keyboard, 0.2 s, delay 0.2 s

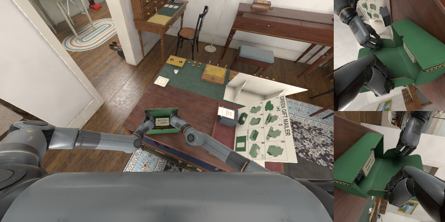R 63 676 383, 13 46 88, -97 -12 20, 0, tips 17 34 123, 23 47 122, 6 51 125, -13 55 119. L -130 678 371, -21 31 93, -96 13 -26, 0, tips 16 -34 122, 23 -47 122, 6 -49 124, -13 -52 121. Base. Head 0 58. Camera 1628, 0 85 53, 100 0 0

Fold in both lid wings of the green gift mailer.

R> d3 f12 s7 i7 q3 l1 thumb 0 0 -1 index 0 0 1 ring 0 -1 0 L> a2 f13 s8 i7 e3 j2 index 0 2 -1 middle 0 1 -1
